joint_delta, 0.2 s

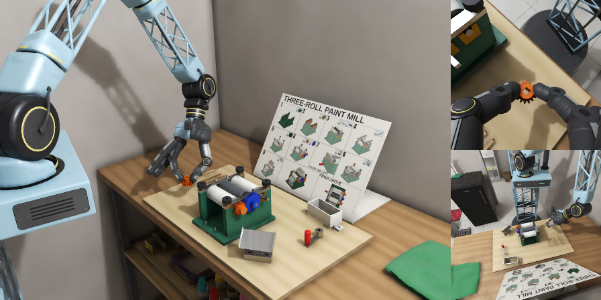R joints -43 47 -18 111 2 56 -119, 489 180 106, -39 -41 -83, -79 61 7, 15, tips 0 -19 175, 30 107 170, 0 19 178, -30 107 171. Torso joints 577. Base. Camera 84 -971 720, 39 83 -41, 89 -44 -6

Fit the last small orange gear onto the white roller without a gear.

R575443494515604530530485t500518492i500493504m500469485r500501499 B500500500
